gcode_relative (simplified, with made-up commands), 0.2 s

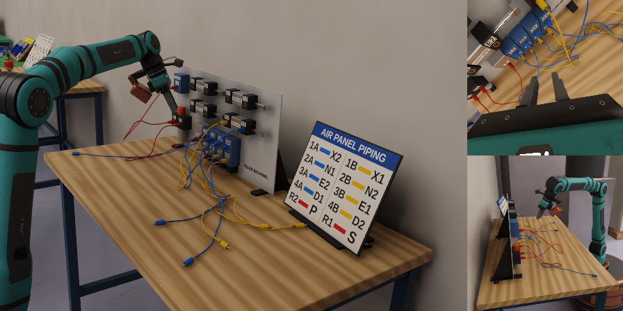R 615 459 249, 41 -13 -90, -31 -95 -1, 28. Base. Camera 193 -1059 617, 38 87 -32, 92 -38 5

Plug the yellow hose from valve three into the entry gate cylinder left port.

G91 G1 X-1.8 Y-49.2 Z-12.5 A-0.3 B-1.1 C-6.0 S27.6
